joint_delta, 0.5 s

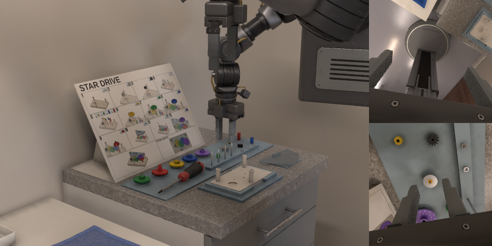R joints 78 56 -117 85 -53 -4 47, 467 -480 45, 0 0 -100, -96 29 0, 36. L joints 119 5 -86 133 -74 25 -137, 315 38 394, 0 0 -100, 0 -100 0, 110. Torso joints 925. Camera -27 1119 593, 35 -89 -29, -93 -37 0

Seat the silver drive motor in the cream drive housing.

R474487501474522500491500
